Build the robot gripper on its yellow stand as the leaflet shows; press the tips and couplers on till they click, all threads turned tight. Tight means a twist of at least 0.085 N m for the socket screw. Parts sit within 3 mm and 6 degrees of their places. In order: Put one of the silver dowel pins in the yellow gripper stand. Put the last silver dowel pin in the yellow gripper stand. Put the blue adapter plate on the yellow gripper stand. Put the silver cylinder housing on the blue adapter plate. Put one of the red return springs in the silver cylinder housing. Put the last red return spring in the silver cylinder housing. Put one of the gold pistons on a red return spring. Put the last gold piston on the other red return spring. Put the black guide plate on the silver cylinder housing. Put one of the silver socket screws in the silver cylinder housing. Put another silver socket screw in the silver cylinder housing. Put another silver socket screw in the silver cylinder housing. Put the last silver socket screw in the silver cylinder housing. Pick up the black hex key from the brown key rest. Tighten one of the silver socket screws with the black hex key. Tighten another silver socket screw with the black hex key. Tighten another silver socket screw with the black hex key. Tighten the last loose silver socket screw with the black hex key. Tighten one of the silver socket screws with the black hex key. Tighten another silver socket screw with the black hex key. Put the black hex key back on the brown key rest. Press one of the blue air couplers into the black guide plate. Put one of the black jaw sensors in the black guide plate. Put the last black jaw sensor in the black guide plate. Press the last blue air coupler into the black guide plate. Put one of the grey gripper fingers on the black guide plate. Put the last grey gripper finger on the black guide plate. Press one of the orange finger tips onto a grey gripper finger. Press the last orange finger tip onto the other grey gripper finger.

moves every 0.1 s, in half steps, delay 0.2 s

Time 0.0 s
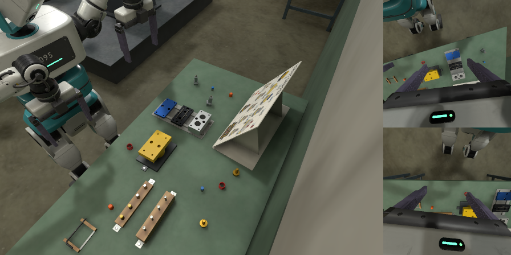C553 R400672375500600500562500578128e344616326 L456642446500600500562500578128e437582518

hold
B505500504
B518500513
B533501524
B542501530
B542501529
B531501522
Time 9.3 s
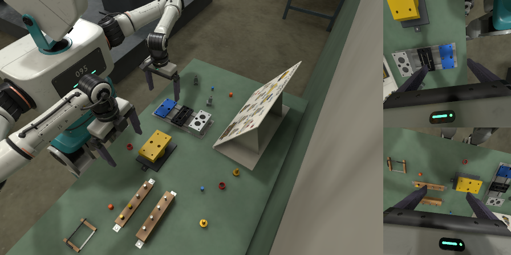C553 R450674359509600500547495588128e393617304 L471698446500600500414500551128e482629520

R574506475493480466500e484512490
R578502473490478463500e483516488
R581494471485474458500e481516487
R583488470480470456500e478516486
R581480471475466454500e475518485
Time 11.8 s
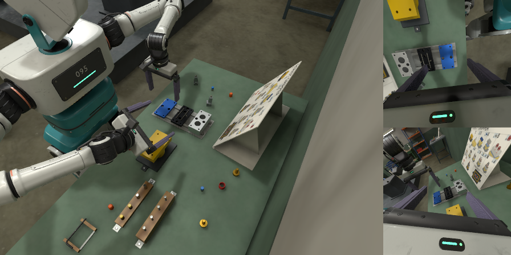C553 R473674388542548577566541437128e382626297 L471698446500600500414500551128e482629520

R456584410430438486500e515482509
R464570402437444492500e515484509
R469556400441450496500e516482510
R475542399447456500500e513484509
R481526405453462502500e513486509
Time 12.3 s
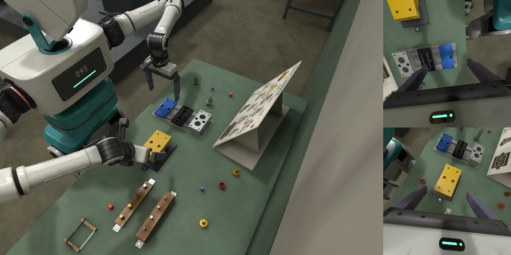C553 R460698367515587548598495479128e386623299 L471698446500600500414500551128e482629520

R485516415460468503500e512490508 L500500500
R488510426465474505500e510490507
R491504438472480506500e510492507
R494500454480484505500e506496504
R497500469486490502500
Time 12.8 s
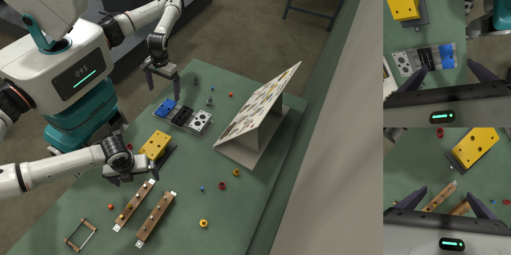C553 R454706342503599511599495516128e388620301 L471698446500600500414500551128e482629520

R498500486492496502500
hold
R500500500
hold
hold
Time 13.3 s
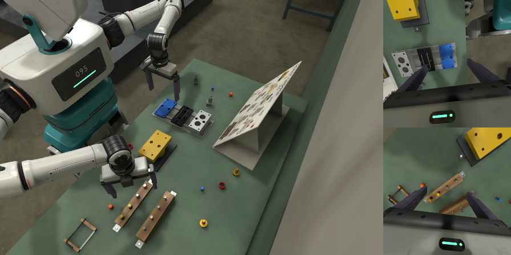C553 R454706335500600500597500525128e389619301 L471698446500600500414500551128e482629520

R500486500500504500483
R500474500500510500460
R501480502500520500460
R500498500500526500460
R500522500500526500460
R500540500500524500460
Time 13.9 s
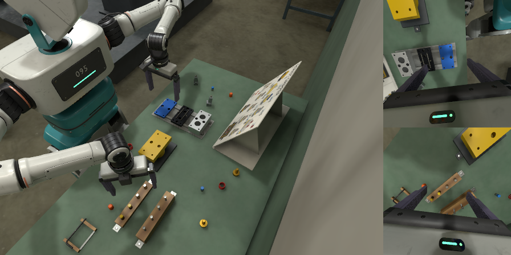C553 R454702335500600500599500517126e389617301 L471698446500600500414500551128e482629520

R500544500500516500460
R500540500500506500460
R500524500499502498460
R500508500500500500478
hold
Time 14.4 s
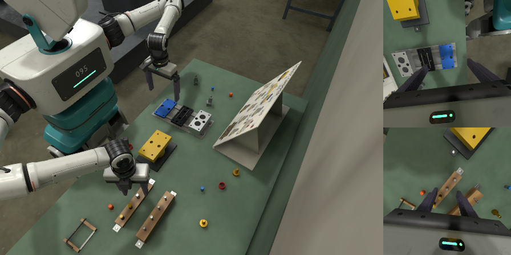C553 R454711335500600500600500499051e391621301 L471698446500600500414500551128e482629520

hold
hold
hold
R500514500
R498528501
R498534501
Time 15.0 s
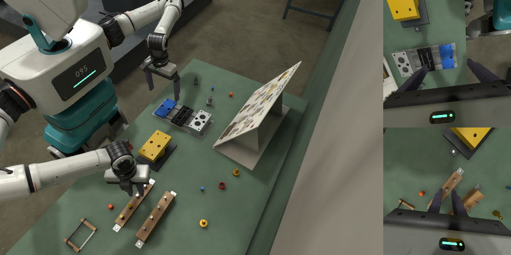C553 R454712335500600500600500499029e391621301 L471698446500600500414500551128e482629520

R500532500
R499520498
R500506500
hold
R500498500501500497472
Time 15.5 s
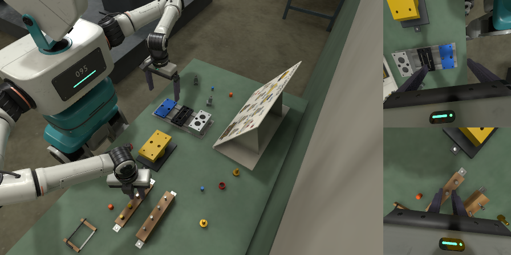C553 R453719335500600500600500499029e392625301 L471698446500600500414500551128e482629520

R500500500
R500500500500500500500
hold
hold
hold
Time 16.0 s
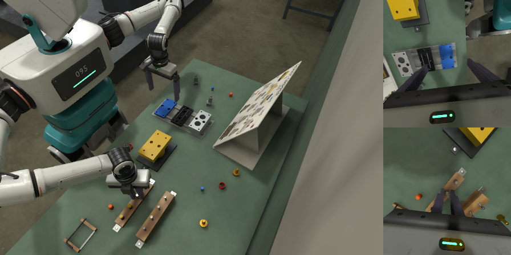C553 R453719335501600500600499499012e392625301 L471698446500600500414500551128e482629520

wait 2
R501480502e499486503
R503458505e498474505
R508442527
R516438550
R525448568
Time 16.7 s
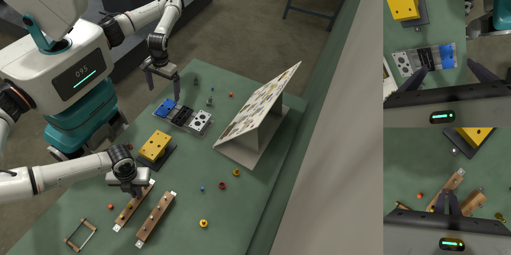C553 R454715335501600500600499499011e391622301 L471698446500600500414500551128e482629520

R529460581
R530470590
R530472590e557476551
R532474589
R530474590
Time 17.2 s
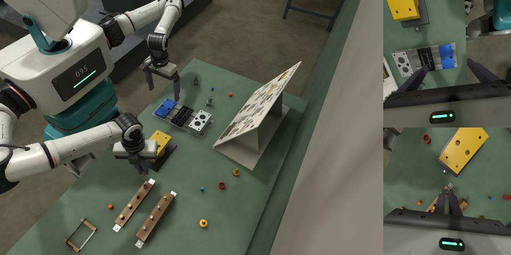C553 R460702354500600500600500499011e403616310 L471698446500600500414500551128e482629520

R530482590
R530492583
R521512561
R511526534
R503520512
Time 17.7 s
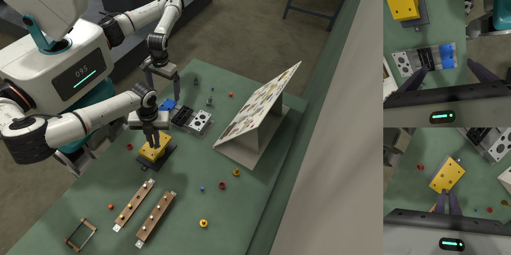C553 R468697378500600500600500499011e417612326 L471698446500600500414500551128e482629520

R501506502
hold
R500500500
hold
R500504500
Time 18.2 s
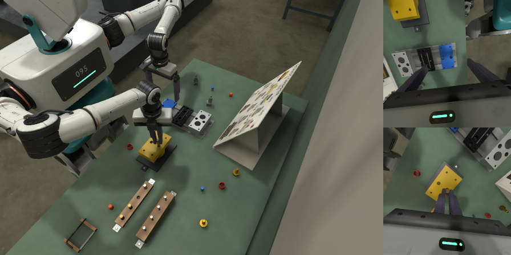C553 R470700383500600500600500499011e420614329 L471698446500600500414500551128e482629520

R499508498
R499512498
R500512500501500502500
R500510500
R500510500
R500510500
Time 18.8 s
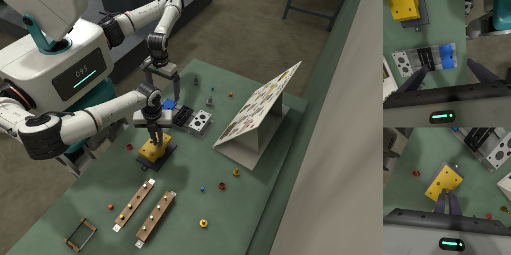C553 R470703383500600500600500499011e421616329 L471698446500600500414500551128e482629520

R500510500
R500510500
R500510500
R500506500
hold
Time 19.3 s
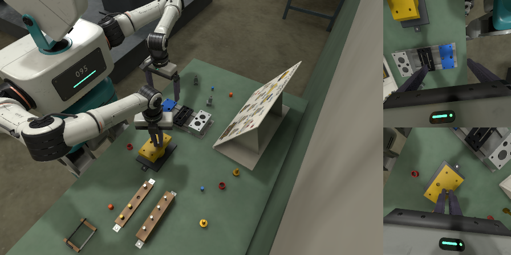C553 R470705383499600500600501499011e421617329 L471698446500600500414500551128e482629520

hold
R500502500500500500510
R500502500500500500508
hold
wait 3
R500490500 L503486501
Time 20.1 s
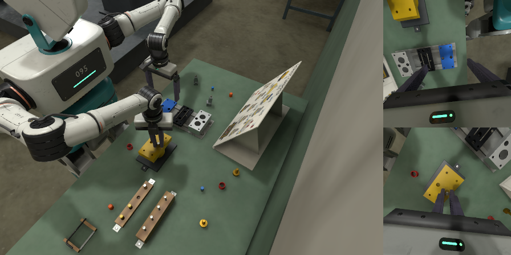C553 R470706383500600500600500499019e422617329 L471698446500600500414500551128e482629520

R500472500 L507464501
R496464482 L522442505
R486470451500500500503e468476469 L544426510
R480488428500500500504e456484452 L563422513
R477506416 L575426514
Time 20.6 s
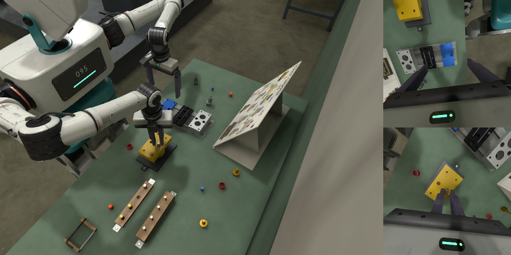C553 R470701381500600500600500499019e420615328 L474691447500600500414500551128e481628521

R475520412500500500507 L571438516500500500500
R475524412 L556452512
R476528414 L536470507
R477530418 L517488503
R482534433
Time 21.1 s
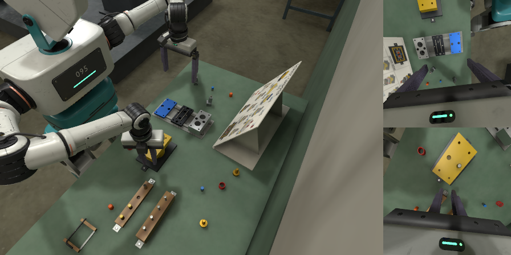C553 R463703359501600501600499499026e407615313 L491673450499600499414500551128e480625522

R489536461
R493530481
hold
hold
hold
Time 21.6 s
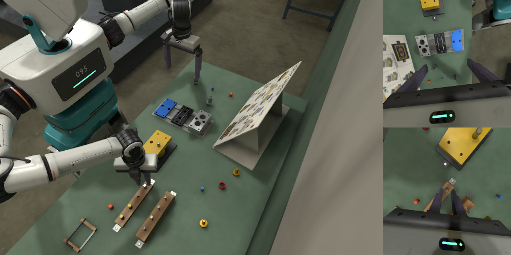C553 R459712345500600501600500499026e399621306 L493671451500600500414500551128e480625522

hold
R500516500
R500530500498502501500
R500536500e511508504
R500530500
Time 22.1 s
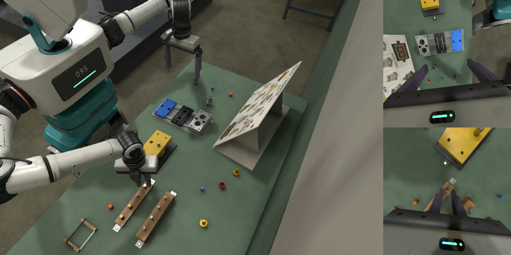C553 R459714345500600500600500499026e399622306 L493671451500600500414500551128e480625522

R500518500
L500500500
hold
R500500500500500500474
hold
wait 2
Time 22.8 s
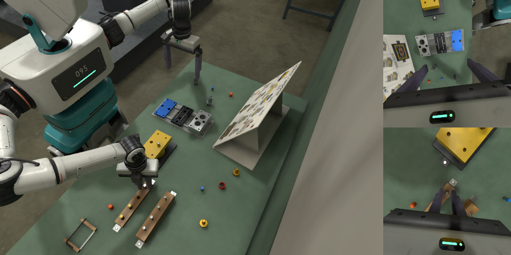C553 R459719344500600500600500498026e401624306 L493671451500600500414500551128e480625522

hold
hold
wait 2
R501476502
R501450506
R501430526
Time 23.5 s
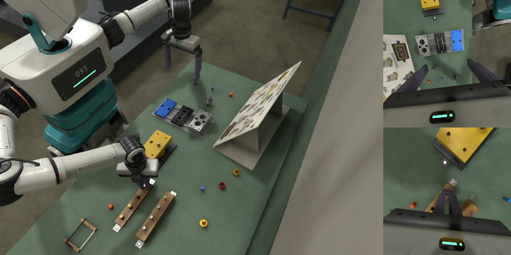C553 R459719344499600500600501498011e401624306 L493671451500600500414500551128e480625522

R503424549
R505434573500498500500
R506450590e537464542
R504464599
R507474605
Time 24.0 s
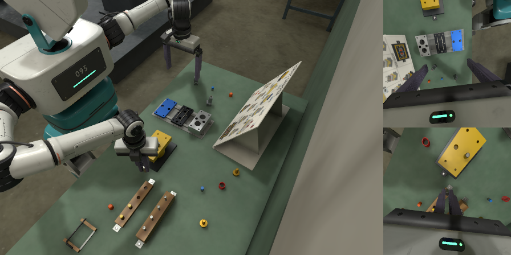C553 R460701357500600499600500499011e403615310 L493671451500600500414500551128e480624522

R507484605
R509494600
R505512573
R502528543
R501522517
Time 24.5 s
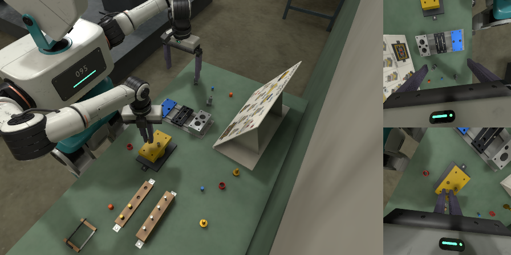C553 R462697384500600499600500499011e416610326 L493671451500600500414500551128e480625522

R500510504
hold
hold
hold
R499504498
R499508498
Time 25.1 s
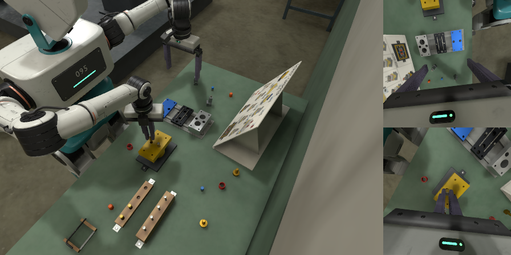C553 R462700388500600500600500499011e420612329 L493671451500600500414500551128e480625522

R499510498
R500510500e502498504
R500510500
R500510500
R500512500
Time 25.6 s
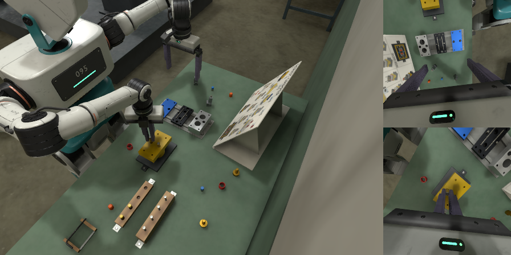C553 R462703388500600500600500499011e420613329 L493671451500600500414500551128e480625522

R500512500
R500510500
R500510500
hold
hold
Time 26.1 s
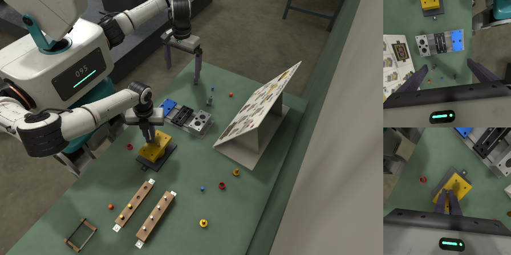C553 R462706388500600500600500499011e421614330 L493671451500600500414500551128e480625522

R500502500500500500510
R500502500500500500508
hold
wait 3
R500496500 L497500499500500500490
R500476500 L485498496
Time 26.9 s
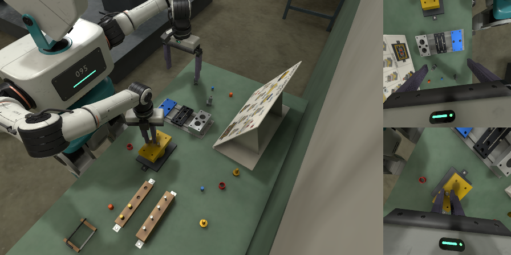C553 R462706388500600500600500499019e421614330 L493671451500600500414500551128e480625522

R506458493499504498500 L468500493500500500471
R524458467499520494500 L451526490
R544468438501538488503 L437558487500502500460e496504506
R555486419504548485500 L439578486500502500471
R561500412504550485500 L447584489498500501485
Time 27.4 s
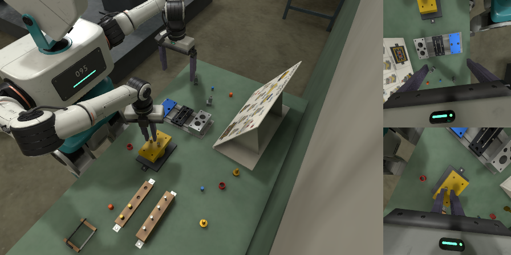C553 R464699385502600499600497493019e418611328 L487673449500600500414500551114e480625522

R564506413506552484500e476504472 L456592491
R562506414508552483500 L468596493501500502497
R562504414508550483500 L478598495
R561506412509550482503 L486594498
R561506412509550482500 L493578499e506520499
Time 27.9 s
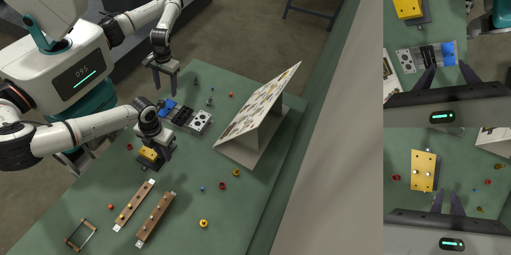C553 R480698362516599500584486448022e411611319 L473697446500600500414500551074e482629521

R560506415512550483500 L497556499497500499500e504512494
R562504414514550483500 L500530500
R561506412517550484500
R562506414518548483500 L500500500
R560506415518546483503
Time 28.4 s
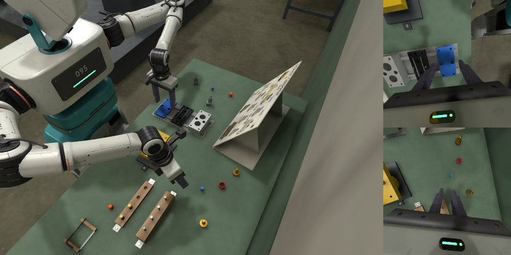C553 R497700338531595500548484413025e408617313 L471716446500600500414500551074e484635519

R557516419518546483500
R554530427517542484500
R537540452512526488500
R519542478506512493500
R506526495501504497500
